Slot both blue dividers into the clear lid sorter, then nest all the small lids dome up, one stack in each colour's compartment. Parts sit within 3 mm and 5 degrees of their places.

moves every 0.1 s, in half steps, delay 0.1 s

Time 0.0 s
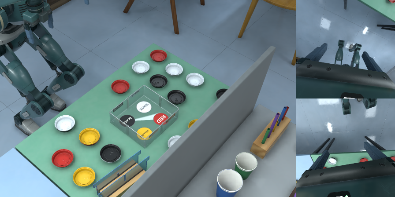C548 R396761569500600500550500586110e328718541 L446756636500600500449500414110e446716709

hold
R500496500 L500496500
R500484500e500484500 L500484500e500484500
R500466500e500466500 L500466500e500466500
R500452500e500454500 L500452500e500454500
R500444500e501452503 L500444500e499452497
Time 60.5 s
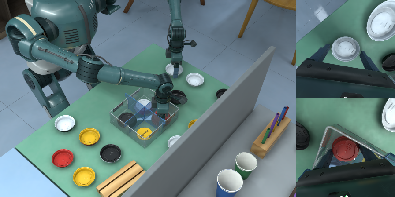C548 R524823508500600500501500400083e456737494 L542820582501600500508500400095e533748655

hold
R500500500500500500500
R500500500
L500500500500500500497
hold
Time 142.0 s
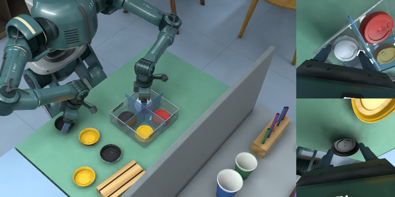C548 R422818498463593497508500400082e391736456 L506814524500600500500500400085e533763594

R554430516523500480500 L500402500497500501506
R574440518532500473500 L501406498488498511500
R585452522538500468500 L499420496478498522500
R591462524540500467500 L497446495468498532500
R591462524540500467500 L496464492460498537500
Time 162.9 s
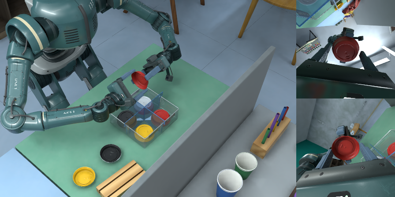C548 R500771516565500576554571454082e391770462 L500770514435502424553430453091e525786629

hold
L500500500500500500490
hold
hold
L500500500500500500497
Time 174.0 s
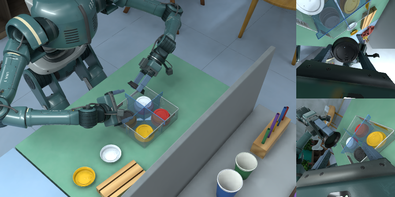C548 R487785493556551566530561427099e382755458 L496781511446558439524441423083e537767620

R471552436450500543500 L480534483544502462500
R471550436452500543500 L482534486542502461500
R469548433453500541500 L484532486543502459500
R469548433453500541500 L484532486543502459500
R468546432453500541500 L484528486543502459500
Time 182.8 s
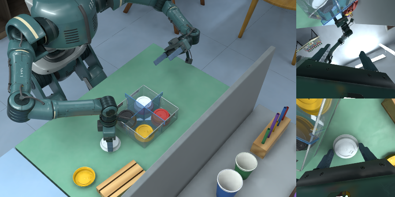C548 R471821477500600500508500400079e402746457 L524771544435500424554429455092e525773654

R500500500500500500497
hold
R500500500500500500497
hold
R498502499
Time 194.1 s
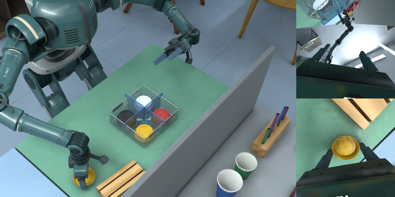C548 R450821436500600500508500400083e381745456 L524771544436500424554429455092e525773654

R500500500500500500497
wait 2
R501472503501500498500
R505442510503500497500e487474500
R525426538515500486500
R544430569529500476500
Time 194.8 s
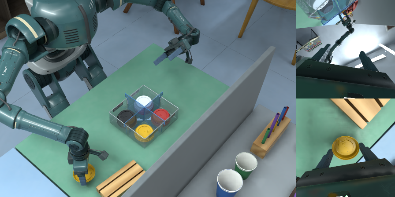C548 R451813437502600502508502400082e380743456 L524771544435500424554429455092e525773654

R560440593540498467500
R565450604544498464500
R569454605544500462500
R568454607544500462500
R568452607545500460500e497514501
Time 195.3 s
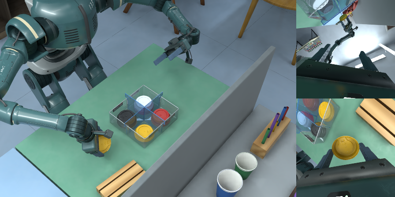C548 R467799462531588536514533407082e377743457 L524771544435500424554429455092e525773654

R568452607545500460500
R569450605547500461500
R567450604547500461500 L497500497
R565448602545500460500 L481500475
R564448601544500462500 L460498449
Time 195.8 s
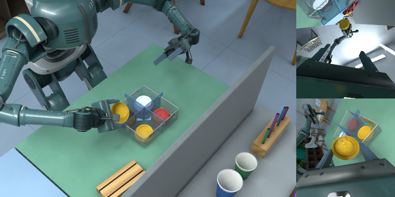C548 R484785490555552565530561426082e378749457 L523771544436500424554429455092e525773654

R564446601544500462500 L439496423
R560448598544500462500e542568514 L429496409
R551454582538502466500 L433496417
R539466561530502474500 L448496434
R520480534517500487500 L472498463
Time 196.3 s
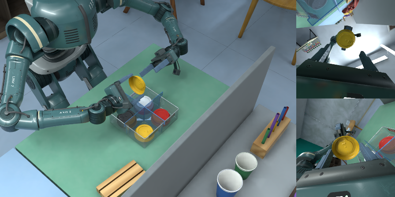C548 R498772513565506576551571451082e388764460 L508770524435500424554429454092e527779640

R506494513506500496500
hold
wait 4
L502500501
hold
hold
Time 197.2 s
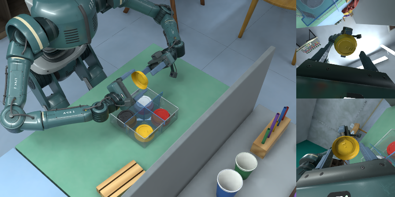C548 R500771516565500576554571454082e391769462 L506770521435500424554429455092e528781637

hold
L491500489
L480500477501500498500
L473500468
L472500470503502499500
L482502479
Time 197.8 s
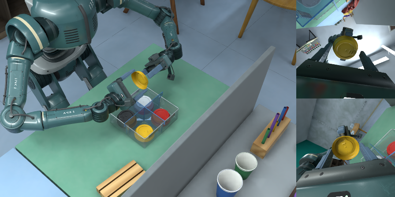C548 R500771516565500576554571454082e391769462 L502770516435501424553429454092e528781633

hold
hold
L500498500500500500490
hold
hold
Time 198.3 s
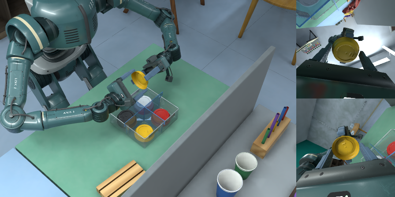C548 R500771516565500576554571454082e391769462 L500770514435501424553429453084e528781630

L500500500500500500497
hold
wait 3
R500500500500500500512
hold
hold
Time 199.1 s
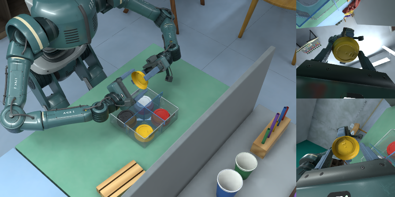C548 R500771516565500576554571454090e391769462 L500770514435501424553429453082e528781630

hold
R489500488 L506506502504500495500e509484503
R470500465 L516514503513500485500
R447500438 L519522494525500477500
R428500417 L510530476536502468500
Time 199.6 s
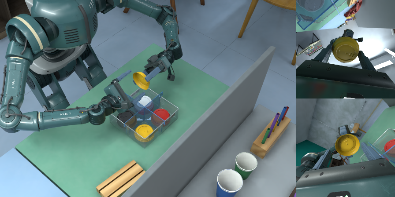C548 R496771512565500576554571454094e387768462 L502772515435510425548429449082e530778631

R418500405 L504536463542502463500
R413500400501500498500 L503538459543502459500
R413500400e437466505 L505538460543502459500
R415500400 L505536460543502459500
R423498409 L504536461543500459500
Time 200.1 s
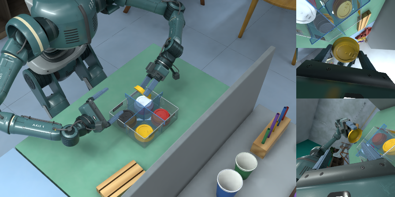C548 R475771487565500576554571454094e368762462 L504781505445557438525441423082e538760616

R436500426 L506534462543500459500
R457500450 L508534463543502459500
R480500477 L508532463543502459500
L506530464543502459500
L507528465542502461500
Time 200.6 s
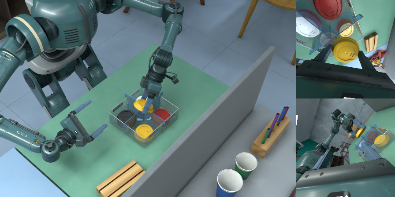C548 R463771473565500576554571454094e361757464 L505790495472591469507469405082e535745589

L507528466540502463500
L508524469537500464500
L506516477528500473500
L502506488513500487500
hold
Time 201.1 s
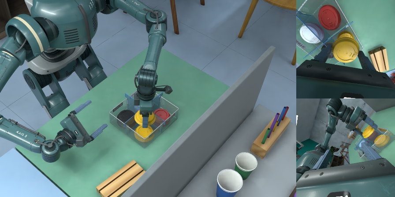C548 R463771473565500576554571454094e361757464 L507796488500600500502500400082e516737563

hold
hold
L498510499
L498522499
L500544500
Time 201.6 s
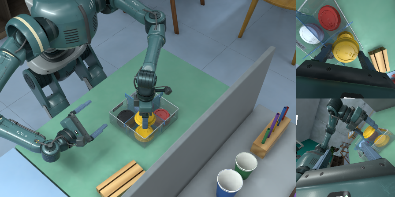C548 R463771473565500576554571454094e361757464 L507797488500600499502499400082e515737563

L500560500
L498572499
L498572499
L498564499
L500552500
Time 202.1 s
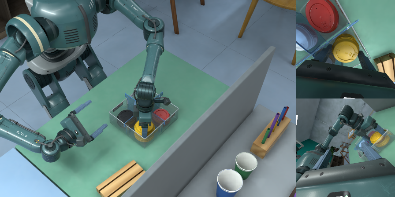C548 R463771473565500576554571454094e361757464 L507813488500600499502499400082e514745562

L500534500
L500518500500500500503
L500508500
hold
hold
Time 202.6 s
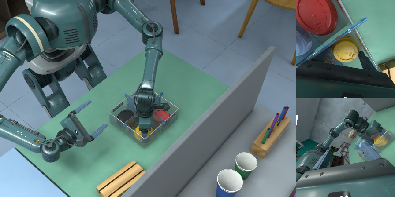C548 R463771473565500576554571454094e361757464 L507820488500600499502499400085e512750561

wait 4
L500468500
L500434500
L502402501
L505392504
L515390518
